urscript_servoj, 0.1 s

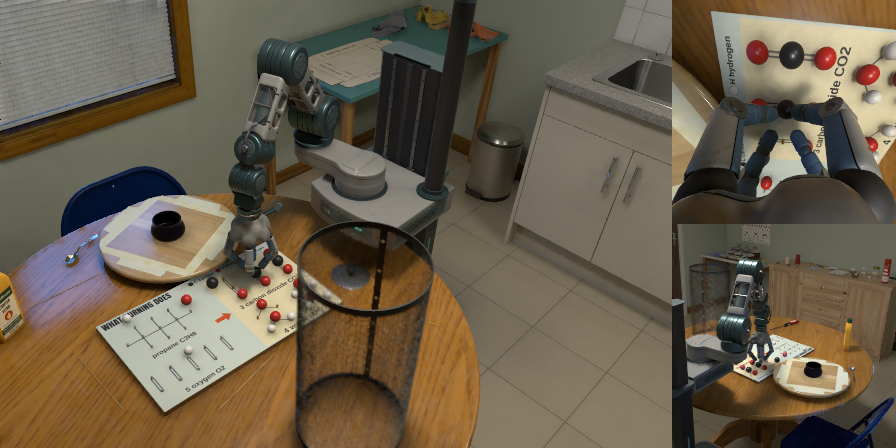R joints 84 -100 31 120 0 28 -29, 399 -74 65, 0 0 -100, 71 70 0, 32, tips 0 -25 155, 26 0 157, 0 26 157, -26 0 156. Torso joints 595. Base. Camera 1195 873 1135, -61 -51 -60, -67 74 5
servoj([1.4735, -1.7487, 0.5485, 2.0984, 0.0000, 0.4930, -0.4999])
rq_move(205)
set_thumb([0.000, -0.025, 0.155])
set_index([0.026, 0.000, 0.157])
set_middle([0.000, 0.026, 0.157])
set_ring([-0.026, 0.000, 0.156])
set_torso([0.595])
set_base([0.000, 0.000, 0.0000])

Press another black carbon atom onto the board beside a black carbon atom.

servoj([1.4412, -1.6652, 0.5703, 2.0208, 0.0000, 0.5487, -0.5249])
rq_move(193)
set_thumb([0.000, -0.029, 0.157])
set_index([0.029, 0.000, 0.157])
set_middle([0.000, 0.030, 0.158])
set_ring([-0.029, 0.000, 0.157])
set_base([0.000, 0.000, -0.0004])
